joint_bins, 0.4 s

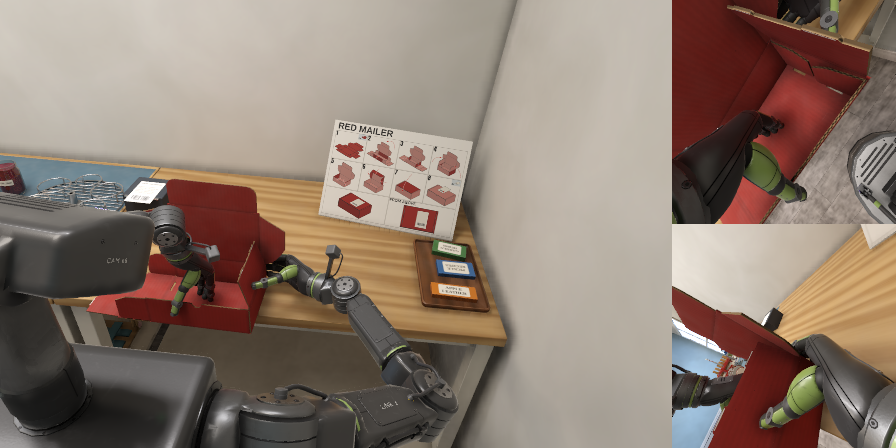R joints 45 46 -54 87 138 -34 15, 535 -85 912, -21 98 -5, 97 20 -16, 96, tips 15 -14 122, 21 105 125, 4 106 125, -13 107 122, -28 103 103. L joints 86 25 -87 96 76 -82 49, 464 47 859, -36 16 -92, -85 34 40, 96, tips 15 9 123, 21 -104 125, 4 -104 125, -12 -105 122, -28 -103 103. Torso joints 338. Base. Camera -213 -273 1587, 82 2 -57, 7 -100 7

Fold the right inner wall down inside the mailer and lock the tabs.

123 120 121 133 117 156 133 237 128 129 128 128 128 128 128 128 128 128 128 128 128 128 128 128 128 128 128 128 128 128 255 128 128 128 128 128 128 128 127 128 128 128 128 128 128 128 128 128 128 128
